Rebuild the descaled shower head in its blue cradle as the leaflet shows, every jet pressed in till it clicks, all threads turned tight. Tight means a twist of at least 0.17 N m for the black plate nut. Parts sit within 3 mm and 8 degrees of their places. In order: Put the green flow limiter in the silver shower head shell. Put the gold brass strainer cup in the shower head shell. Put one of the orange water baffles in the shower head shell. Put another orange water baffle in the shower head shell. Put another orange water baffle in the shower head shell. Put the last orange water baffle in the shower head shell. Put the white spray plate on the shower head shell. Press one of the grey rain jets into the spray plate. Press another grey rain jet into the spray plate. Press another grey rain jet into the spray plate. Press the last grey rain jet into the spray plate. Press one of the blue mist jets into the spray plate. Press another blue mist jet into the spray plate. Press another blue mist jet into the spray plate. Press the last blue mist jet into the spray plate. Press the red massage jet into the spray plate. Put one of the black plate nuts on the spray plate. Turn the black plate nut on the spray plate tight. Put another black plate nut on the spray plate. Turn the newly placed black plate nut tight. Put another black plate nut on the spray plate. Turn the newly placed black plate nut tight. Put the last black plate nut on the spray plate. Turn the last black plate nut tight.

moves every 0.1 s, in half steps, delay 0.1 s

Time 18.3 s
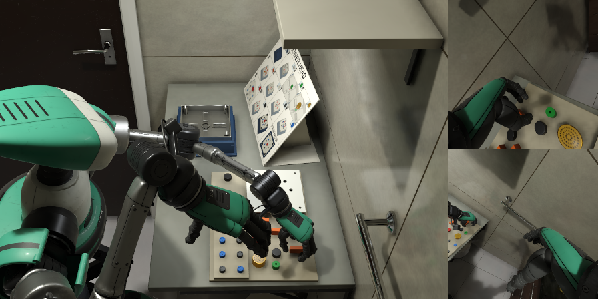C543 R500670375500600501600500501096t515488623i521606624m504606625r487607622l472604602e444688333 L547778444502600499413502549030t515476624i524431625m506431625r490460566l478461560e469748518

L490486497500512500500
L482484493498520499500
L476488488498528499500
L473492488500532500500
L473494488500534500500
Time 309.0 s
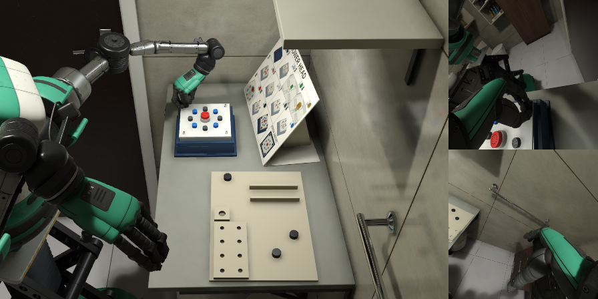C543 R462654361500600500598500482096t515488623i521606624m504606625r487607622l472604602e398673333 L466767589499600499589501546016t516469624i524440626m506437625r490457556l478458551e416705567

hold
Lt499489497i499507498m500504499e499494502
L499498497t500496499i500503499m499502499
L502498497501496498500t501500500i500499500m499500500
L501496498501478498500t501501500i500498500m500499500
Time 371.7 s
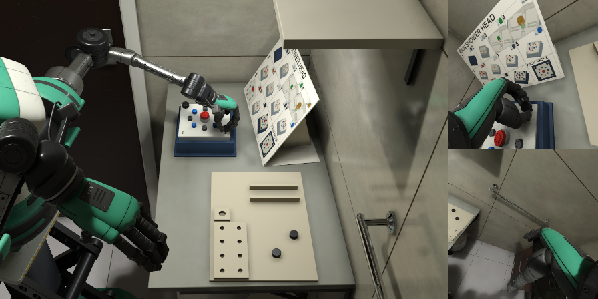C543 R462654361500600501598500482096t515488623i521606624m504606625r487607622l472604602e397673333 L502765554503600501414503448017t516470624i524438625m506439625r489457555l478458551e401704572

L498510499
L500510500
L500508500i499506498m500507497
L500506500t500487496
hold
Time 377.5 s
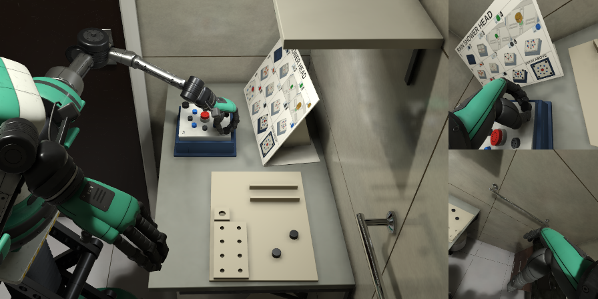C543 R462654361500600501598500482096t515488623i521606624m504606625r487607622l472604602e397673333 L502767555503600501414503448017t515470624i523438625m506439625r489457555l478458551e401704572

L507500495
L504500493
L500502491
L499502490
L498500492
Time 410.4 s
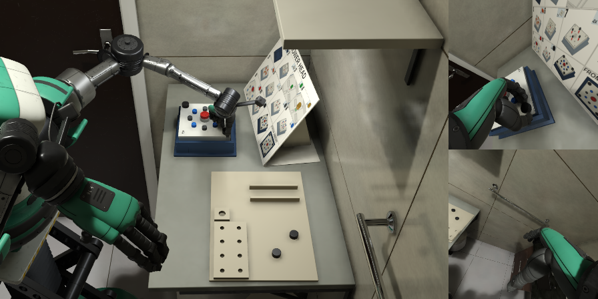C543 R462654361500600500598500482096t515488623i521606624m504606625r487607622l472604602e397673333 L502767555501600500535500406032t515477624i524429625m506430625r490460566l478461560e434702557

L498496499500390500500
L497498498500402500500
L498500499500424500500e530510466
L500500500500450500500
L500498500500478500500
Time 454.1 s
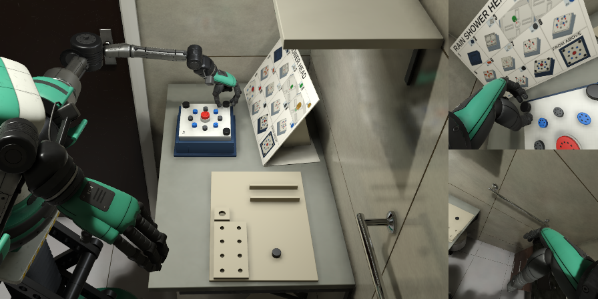C543 R462654361500600500598500482096t515488623i521606624m504606625r487607622l472604602e397673333 L502767589500600500411500453033t515477625i524429625m506429625r490459564l478460557e396707573

L502498501500400500500r500500502l501500502
L500500500502396501500
L500500500502394501500r500500501
L500500500502394501500l500501501
L500500500502394501500
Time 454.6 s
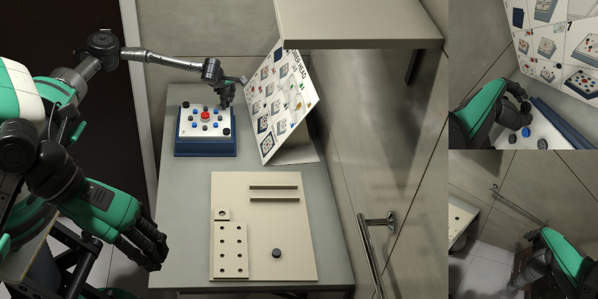C543 R462654361500600500598500482096t515488623i521606624m504606625r487607622l472604602e397673333 L502767589502600499485500401033t515477625i524429625m506429625r490460566l479461559e413706569

L498500499501394503500e602492452
L498500499501394503500
L501496498501394503500
L499500497501406503500
L499498497502428501500
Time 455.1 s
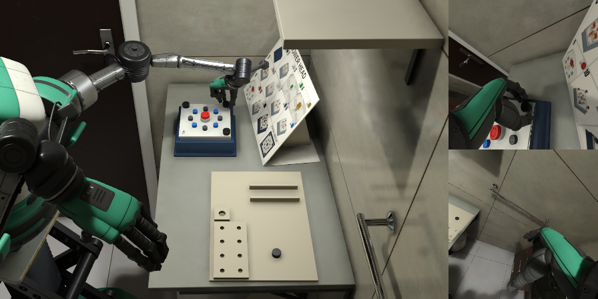C543 R462654361500600500598500482096t515488623i521606624m504606625r487607622l472604602e397673333 L502767589501600500571500430033t515477625i524429625m506429625r490460566l478461559e438706553

L497498498502456501500
L498498499500482500500
hold
hold
Lt500499500i500501500
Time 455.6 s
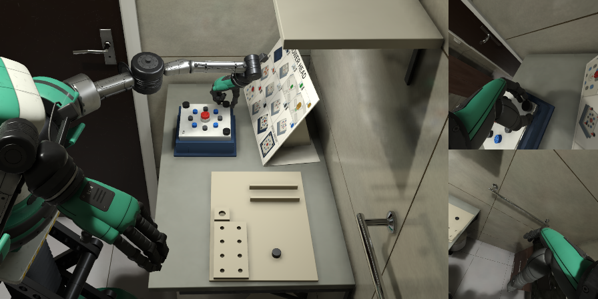C543 R462654361500600500598500482096t515488623i521606624m504606625r487607622l472604602e397673333 L502767589500600500583500445033t515477625i524429625m506429625r490460566l478461559e444708547

L499500502t500494500i500505500m500504500
L499502502500502500500i500505500
Lt500495500i500505500m500504500
L499500502500504500500t500495500i500505500m500504500
Lt500495500i500505500m500504500
L500498500500502500500t500500499i500506500m500504501
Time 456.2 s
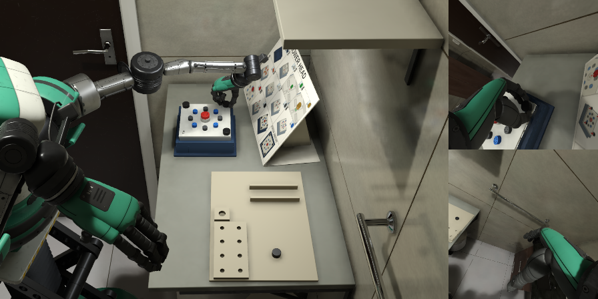C543 R462654361500600501598500482096t515488623i521606624m504606625r487607622l472604602e397673333 L502767589500600500582500443021t515471625i524436626m506435625r490460566l478461559e443708548

L500498500500502500500i500500499m500504500
L500500500500506500500m500505500
L500500500500524500500t500493499i499505499m500501499
L500498500500546500500t501488498i499508499m500502498r500500498l501499498e455480548
L500498500500572500500t501487498m500503498r500500497
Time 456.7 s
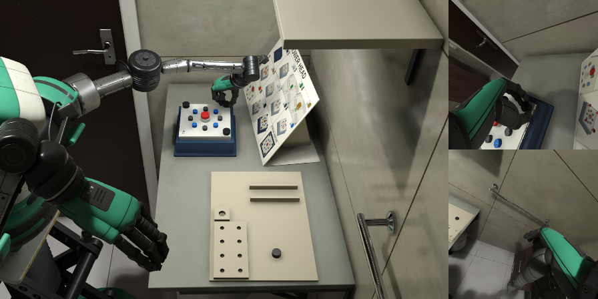C543 R462654361500600501598500482096t515488623i521606624m504606625r487607622l472604602e397673333 L502767589500600501574500433018t515471624i524437626m506438626r490460566l478461559e437706553

L499500502497592501500t501488497i499508498m500505498l501499497
L499500502497602501500t501489497r500500497
L500500500498604499500t502488496r500500497l500500498
L501500498498604499500t502486496i498508497r500500497l500500498
L501500498499604502500t502484495i498509497m500505498r500500497l500500498
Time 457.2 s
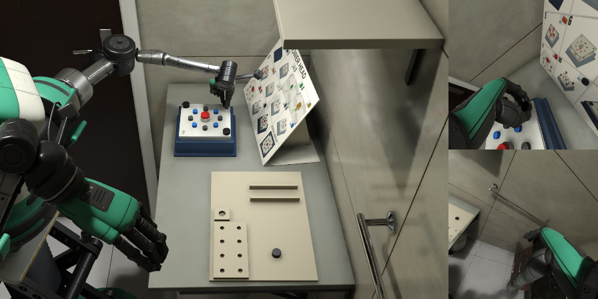C543 R462654361500600501598500482096t515488623i521606624m504606625r487607622l472604602e397673333 L502767589500600500497500400017t515470624i524438626m506438625r490460561l479460555e414705569

L501500498499604502500t501489497i499507498m500503499l500499498
L501500498498604499500r500499497l500499498
L501500498498600499500l500499498e440508510
L501500498498596499500t502487496i498509497m500505498r500499498l500499498
L501500498498592499500t502486496i498510497r500499498
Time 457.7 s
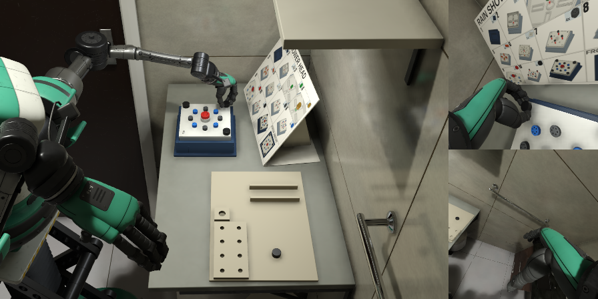C543 R462654361500600501598500482096t515488623i521606624m504606625r487607622l472604602e398674333 L502767589500600500418500443017t514470624i525438626m506438625r490459558l478459552e396707573

L500500500500586500500t503485496
L500502500499584502500m500505498r500499499
L500502500499584502500r499499499
L498502499497584501500
L498502499497590501500
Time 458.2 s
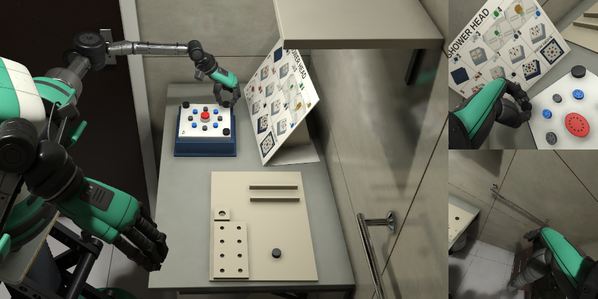C543 R462654361500600501598500482096t515488623i521606624m504606625r487607622l472604602e397673333 L502767589499600500402499518016t515469624i524438626m506439625r490458556l478458551e401707572

L498502499499596502500
L498500499500586500500e604488464
L498498499498570499500
L498498499500544500500
L499500497500518500500t501486496m500504499r500499500
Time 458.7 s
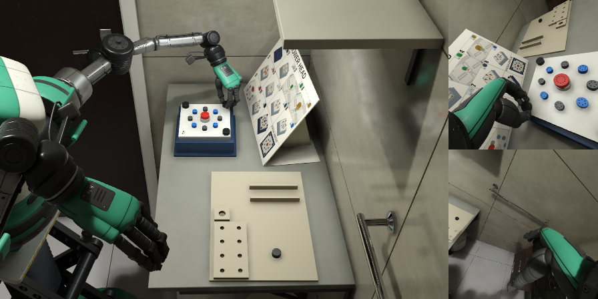C543 R462654361500600500598500482096t515488623i521606624m504606625r487607622l472604602e397673333 L502767590500600499438500579016t516470625i524438626m506439625r489457556l478458551e425706563

hold
Lt501489497i498509497m500502499
Lt501490498i498507498m500502499
Lt501496499i499503499m500501499
L498500499500498500500t501500500i501500500m500500501
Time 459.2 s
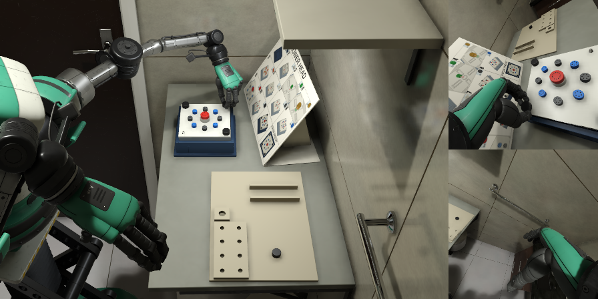C543 R462654361500600500598500482096t515488623i521606624m504606625r487607622l472604602e397673333 L502767589500600500441500581017t515471625i524438626m506438625r490457556l478458551e425706563

L498498499500482500500t500501500i501499500m500499500
L497498501502460501500t500501500i500498500m500498500
L497498501502436501500t501501500i500497500m500497500
L498498499503414499500t501503500i500496500m500496500
L500498500502406497500t500505500i500493500m500493500r500502503l501502502
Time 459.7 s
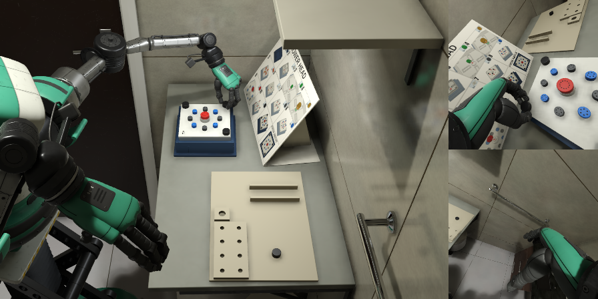C543 R462654361500600501598500482096t515488623i521606624m504606625r487607622l472604602e397673333 L501767589498600500412498548024t515473625i525434626m506434626r490457556l478458551e407706571

L501496498500410496500m500493499r500501503l501503503
L501498498501414498500i499497500m500497500r500502506l501502506e449510509
L503498499501416498500r500501504
L503498499501416498500r500500502l500500503
L503496499501412498500r500500502l500500502
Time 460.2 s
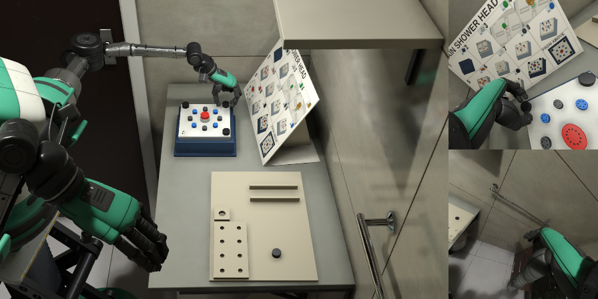C543 R462654361500600501598500482096t515488623i521606624m504606625r487607622l472604602e398673333 L502767589500600499404499471033t515477625i524429626m506429626r490459562l479461557e395707573

L502500501501408498500r500500502
L501500503503402499500r500500502l501500502
L502500501502398501500r500500502
L502500501502394501500
L500500500502394501500
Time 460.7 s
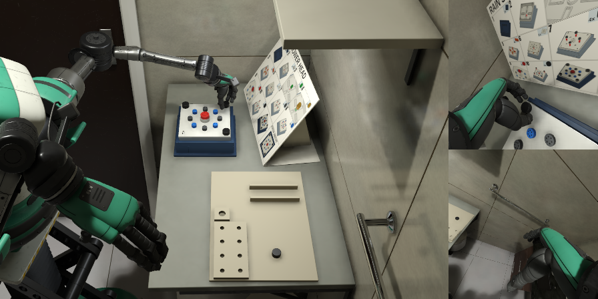C543 R462654361500600500598500482096t515488623i521606624m504606625r487607622l472604602e397673333 L502767589501600499463500407033t515477625i524429626m506429626r490459565l479461559e407706571

L500500500502394501500r500501501e597488465
L498500499502394501500
L499494502502394501500
L498500499501394503500
L499500497499402502500
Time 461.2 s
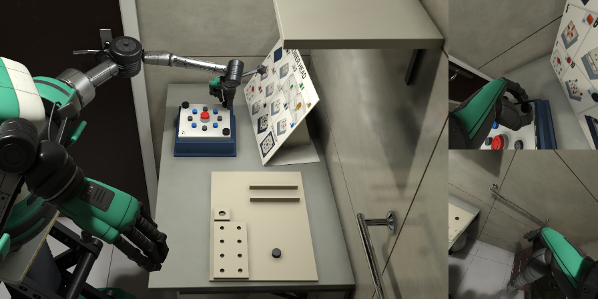C543 R462654361500600500598500482096t515488623i521606624m504606625r487607622l472604602e397673333 L502767589501600501555500417033t515477625i524429626m506429626r490460566l479461559e432705558

L499500497499424502500
L498500499500450500500
L498498499500476500500
hold
hold
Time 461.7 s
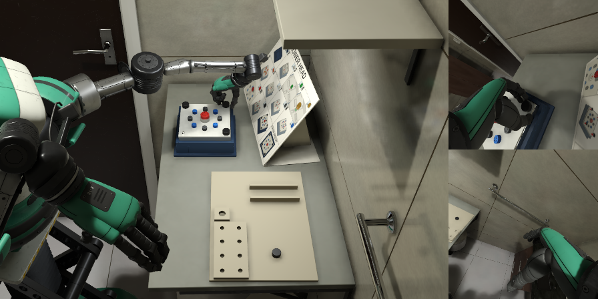C543 R462654361500600501598500482096t515488623i521606624m504606625r487607622l472604602e397673333 L502767589500600500584500445033t515477625i524429626m506429626r490460566l479461559e444708547

hold
L500500500502502501500t500493500i500507500m500505500
hold
L497500501500504500500t500493500i500507500m500506500
Lt500494500i500507500m500506500
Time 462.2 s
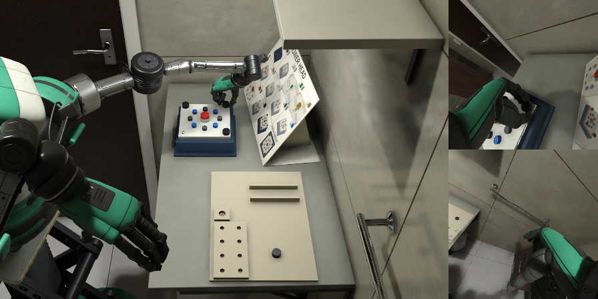C543 R462654361500600501598500482096t515488623i521606624m504606625r487607622l472604602e397673333 L502767589500600501583500444021t515471625i524436626m506434626r490460566l479461559e443708548

Lt500499499i500502499m500506499
L500500500500502500500m500506500
L500500500500504500500t500491498i499506499m500502499
L500498500500508500500t501485497i499508499m500503498r500500497l500500498
L502498501500524500500i499508498
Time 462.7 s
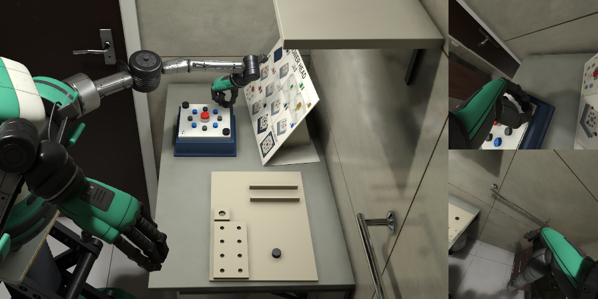C543 R462654361500600501598500482096t515488623i521606624m504606625r487607622l472604602e397673333 L501767589500600500581500441018t515470625i524438626m506438626r490460565l479461559e441708549

L500500500500546500500m500505498r500500497l501500497
L499500502498572499500r500500497l501499497e431480562
L499498502498592499500
L500500500497602501500t501487496r500500497l500500498
L500500500499604502500t502485496i498508498m500506498r500499497l500500498
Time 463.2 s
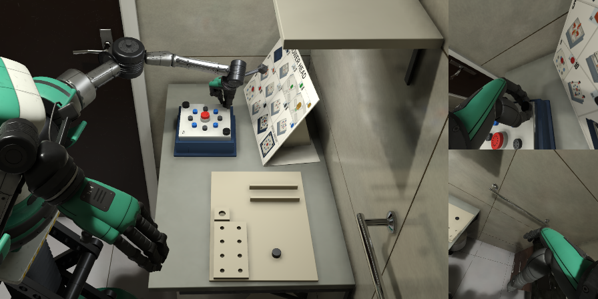C543 R462654361500600501598500482096t515488623i521606624m504606625r487607622l472604602e397673333 L502767589500600500525500403017t515470625i524438626m506438625r490460561l479460555e424705564

L501500498500604500500t502484495i498509497m500506497l500500498
L501500498498602499500t502483495r500499497l500499498
L501500498498604499500l500499498
L498500499498604499500r500499498
L498500499497600501500t501484495l500499499
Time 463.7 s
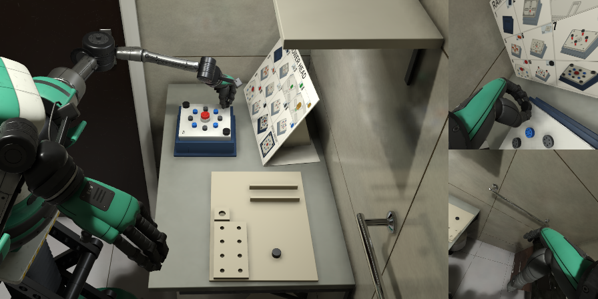C543 R462654361500600501598500482096t515488623i521606624m504606625r487607622l472604602e397673333 L502767589500600500435500424016t515469625i524438626m506437625r490459557l478459552e401706572

L500500500497596501500e459508504
L500500500498590499500i498510497m500507498r499498499
L500500500498586499500
L500500500497584501500
L500500500497582501500
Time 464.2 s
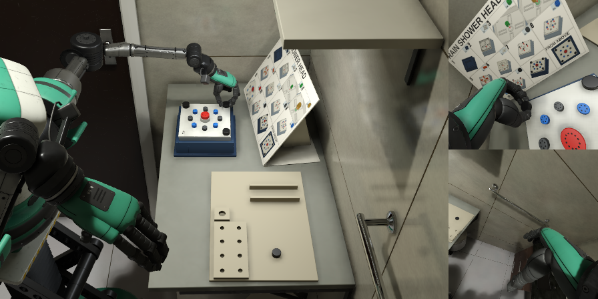C543 R462654361500600500598500482096t515488623i521606624m504606625r487607622l472604602e398674334 L502767589500600500400500496016t515469625i524438626m506437625r490457556l478459551e396707573

L498500499497584501500
L498502499499590502500
L498500499499596502500e595488473
L500498500498586499500
L500498500498568499500
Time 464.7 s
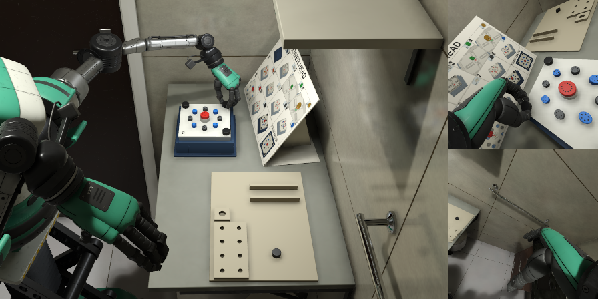C543 R462654361501600500598500482096t515488623i521606624m504606625r487607622l472604602e397673333 L502767589499600499427500568017t515469625i524438626m506438625r490457556l478459551e416706568

L499498497500542500500
L499498497500518500500
hold
hold
Lt500485496i499508498m500506498
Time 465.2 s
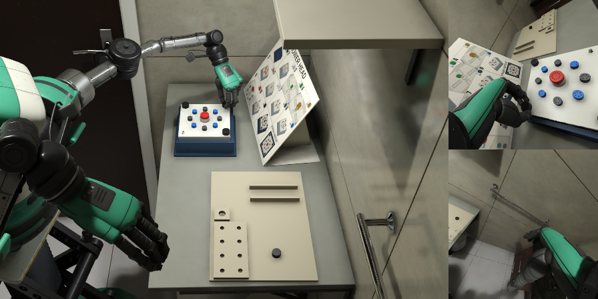C543 R462654361500600500598500482096t515488623i521606624m504606625r487607622l472604602e397673333 L502767589500600499441501581017t515470625i524438626m506438625r490457556l478459551e424707563

L498498499502494501500t500493498i500504499m500503499
L498498499502476501500t501500500i500499500m500499500
L497498501502454501500t501501500
L497498501502428501500t501501500i499498500m500498500
L497498501501410498500t501502500i499498500m500498500
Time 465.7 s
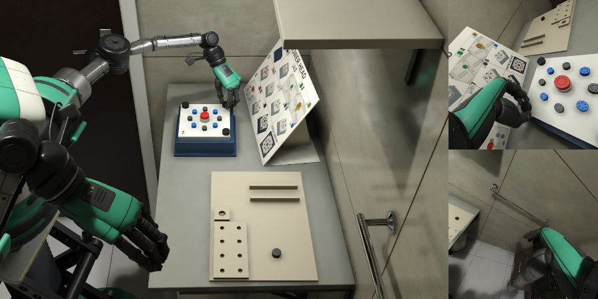C543 R462654361500600501598500482096t515488623i521606624m504606625r487607622l472604602e397673333 L501767589498600500419498558021t515472625i524437626m506436626r490457556l478459551e411706570

L500498500502408497500t500503500i500496500m500497500e409510523
L502498501502412497500t500506499i500492499m500492499r500502504l500501502
Re502498501 L503498499501414498500t500504499r500501503l501502505e455508507
L503496499501416498500i500496500m500497500r500502507l500501504
L503498499501416498500i501500500r500500504
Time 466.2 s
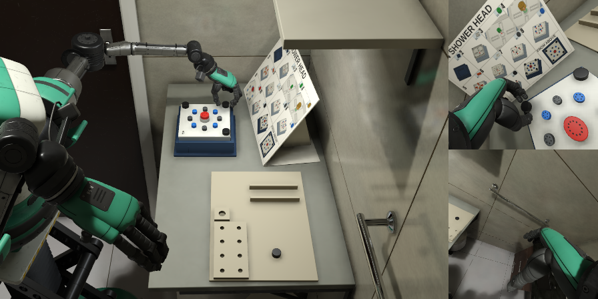C543 R462654361500600500598500482096t515488623i521606624m504606625r487607622l472604602e398673333 L502766589500600500402500482034t515477624i524428625m506428625r490459560l478460555e395707573

L499500502501410498500i500501500r500500502l500500502
L502500501501406498500m500501500r500500502
L502500501502400501500l501500502
L502500501502396501500r500500502
L502498501502394501500r500500502l501500502
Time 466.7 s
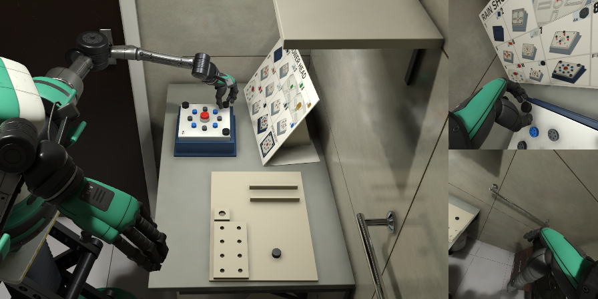C543 R462654361500600500598500482096t515488623i521606624m504606625r487607622l472604602e397673333 L502767589501600499450500413033t515477624i524429625m506429625r490459564l478460558e404706572

L500500500502394501500
L498500499502394501500r500501501e597494462
L498500499501394503500r500501501l500501501
L500496500501394503500
L498500499501394503500e602504428
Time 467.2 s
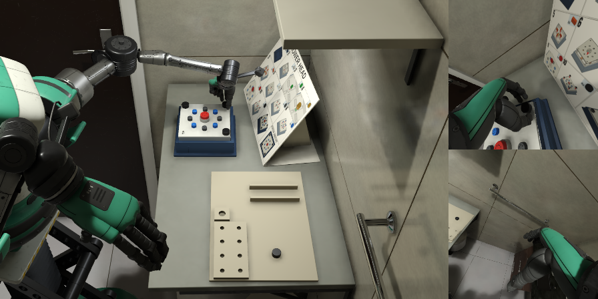C543 R462654361500600500598500482096t515488623i521606624m504606625r487607622l472604602e397673333 L502766589501600500543500410033t515477624i524429625m506429625r490460566l478461560e428706561

L499500497502408501500
L499498497502430501500
L498500499500458500500
L498498499
hold
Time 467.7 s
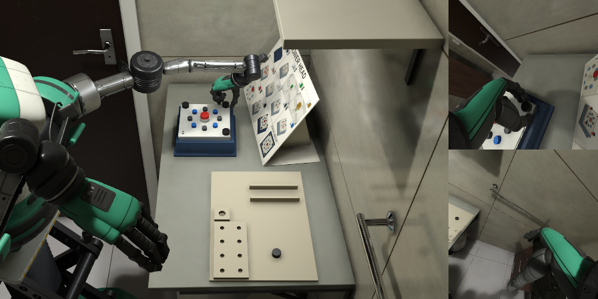C543 R462655361500600501598500482096t515488623i521606624m504606625r487607622l472604602e397673333 L502767589500600500584500445033t515477624i524429625m506429625r490460566l478461560e443708547

hold
L499500502i500501500m500501500
L500502500500502500500t500496500i500505500m500505500
hold
L498500499500504500500t500496500i500505500m500505500
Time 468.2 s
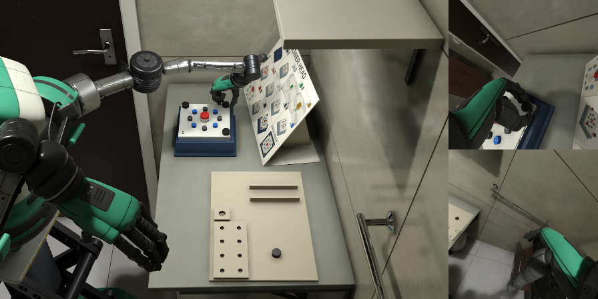C543 R462654361500600501598500482096t515488623i521606624m504606625r487607622l472604602e397673333 L502767589500600501583500444027t515474624i524433625m506433625r490460566l478461560e443708548

Lt500497500i500505500m500505500
L499498502500502500500t500497500i500505500m500505500
L500498500500502500500t500497500i500506500m500505500
L501500498500506500500t500499500i500501500m500501500
L502500501499524502500t500494499i499503499m500502499r500500499l501500499
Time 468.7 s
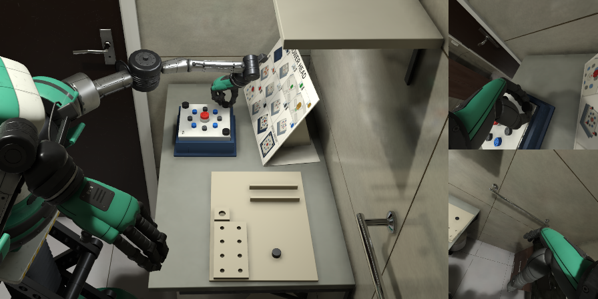C543 R462654361500600501598500482096t515488623i521606624m504606625r487607622l472604602e397673333 L501767589500600501581500441020t515472624i524437626m506438626r490460566l478461560e441707549

L502500501499548502500t501489497i499506497m500505497r500500497l501500497
L500500500498574499500t501487496i499508497m500507496
L500500500498592499500r500500497l501500497
L500498500498600499500t500486496i499508498m500507497r500500497l501499497
L500498500500604500500m500506498
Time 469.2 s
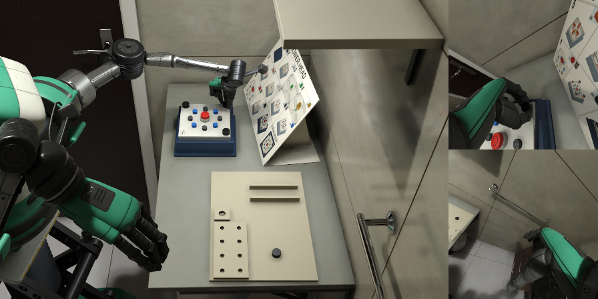C543 R462654361500600501598500482096t515488623i521606624m504606625r487607622l472604602e397673333 L502767589500600500525500403017t516471624i524438625m506439624r490460562l479461556e423705564

L500500500500604500500t500488497i499506498r500500497l500500498
L501500498497604501500t500487496i498507498r500499497l500500498
L501500498497604501500t501486496l500500498
L499500497498602499500r500499498l500499498e425508516
L498500499498600499500i499508498r500499498
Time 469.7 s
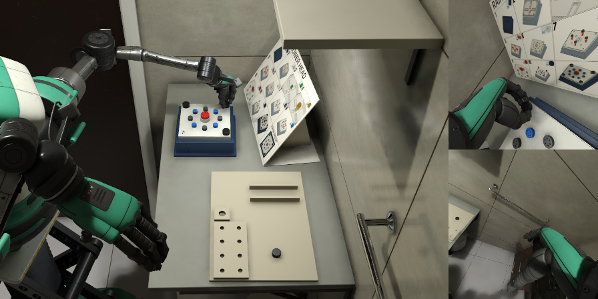C543 R462654361500600501598500482096t515488623i521606624m504606625r487607622l472604602e398673333 L502767589500600500436500423017t516470624i524438626m506439625r490459558l479460552e401706572

L498500499497596501500
Re500496500 L498500499497590501500e476506503
L499500497498586499500t500488497i498509497m500508497r500499499l500499499
L499502497497584501500
L498502499497584501500
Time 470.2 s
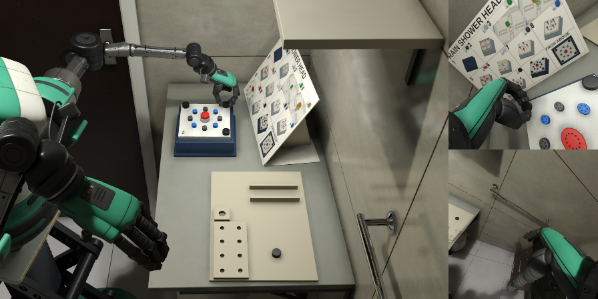C543 R462654361500600500598500482096t515488623i521606624m504606625r487607622l472604602e398674333 L501767589500600500400500495017t516470624i524438625m506438625r490458556l478459551e396707573

L498500499497584501500
L498500499499588502500
L498500499499594502500
L498500499498586499500
L498498499498570499500e598496456
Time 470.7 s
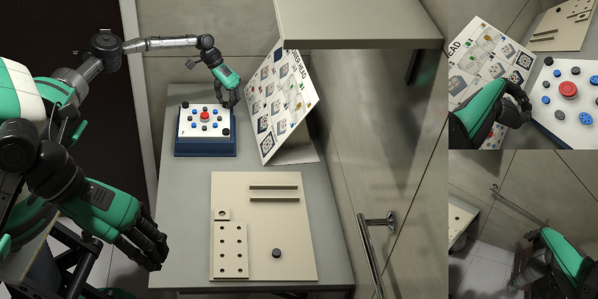C543 R462654361500600500598500482096t515488623i521606624m504606625r487607622l472604602e398674333 L502767589499600500427500568017t515470624i524438625m506439625r490458556l478459551e415706568

L499498497500544500500i499507498m500506498r499499499
hold
L498498499t501486496i499507498
L498498499500500500500
hold
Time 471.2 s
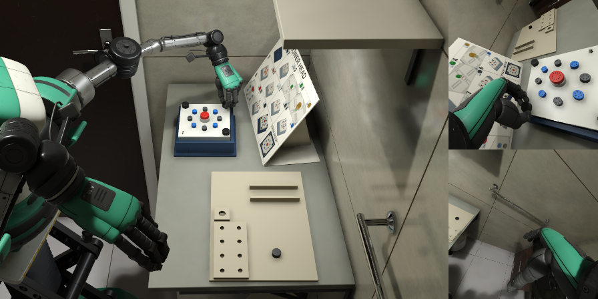C543 R462654361500600500598500482096t515488623i521606624m504606625r487607622l472604602e398673333 L502767589500600500441500581017t515471624i524438625m506439625r490457556l478459551e425706563

Lt501487496
Lt500494499i499503499m500503499
L498498499500496500500t500501500i500499500m500499500
L497498501500482500500
L497498501502460501500t500501500i500498500m500498500
L497498501502434501500t500502500i500497500m500497500
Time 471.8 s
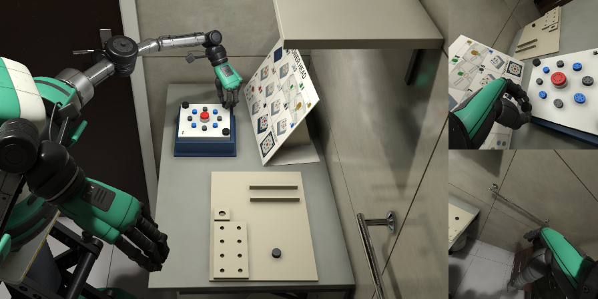C543 R462655361500600501598500482096t515488623i521606624m504606625r487607622l472604602e398673333 L501767589499600500431499572021t515473624i524437625m506437625r490457556l478459551e418705567

L499498502503414499500t500504500i500496500m500496500
L500498500502406497500t500504500i500493500m500492500r500502504l500501504
L503496499502408497500i500495500r500501504l500501503
L504496497502414497500m500497500r500502507l501502506
L504496497502416497500l501500503
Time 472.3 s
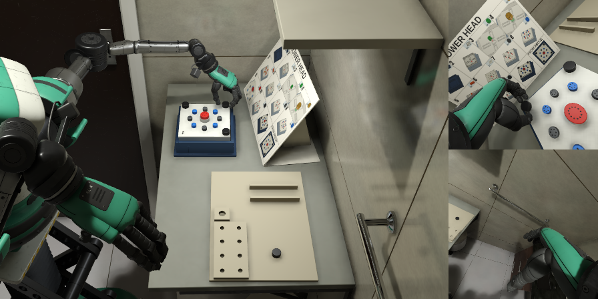C543 R462654361500600501598500482096t515488623i521606624m504606625r487607622l472604602e398673333 L501767589499600500400499501033t515477624i524430625m506428625r490459560l478460555e397707573

L501496498501416498500r500500504l500500503e484502500
L500498500501412498500r500500502l500500502
L502498501501408498500r500500502
L502498501501404498500
L502498501503398499500r500500501l501500501
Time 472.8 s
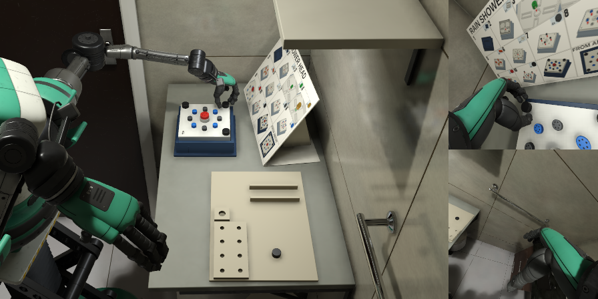C543 R462654361500600500598500482096t515488623i521606624m504606625r487607622l472604602e398674334 L501766589501600499430500428033t515477624i524430625m506429625r490460565l478460558e399707573

L502498501502394501500
L500500500502394501500e590490474
L500500500502394501500
L500498500502394501500e603488454
L498502499499394502500
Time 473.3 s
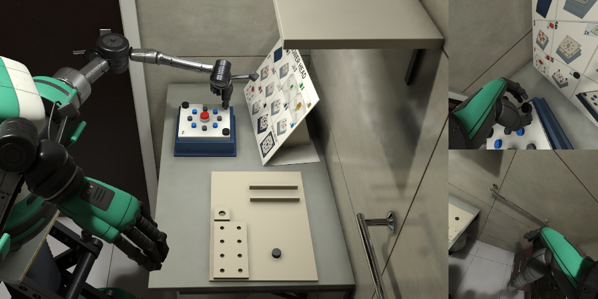C543 R462654361500600500598500482096t515488623i521606624m504606625r487607622l472604602e398673333 L501767589501600500519500402033t515477624i524430625m506429625r490460566l479460559e421705565

L500496500502394501500
L499498497501402503500
L499498497499424502500
L497500496500450500500
L498500499500476500500
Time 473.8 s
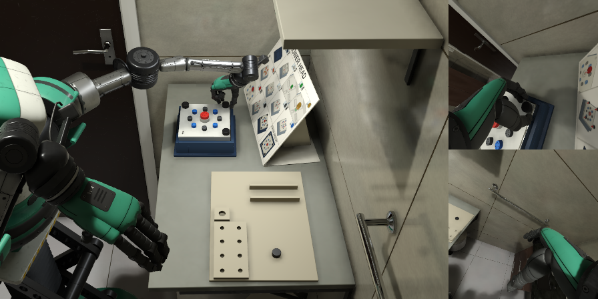C543 R462655361500600500598500482096t515488623i521606624m504606625r487607622l472604602e398674333 L502767589500600500582500443033t515477624i524430625m506429625r490460566l479460559e442707549

hold
hold
hold
L500500500500502500500t500495500i500505500m500505500
hold
L500500500500504500500t500495500i500505500m500505500
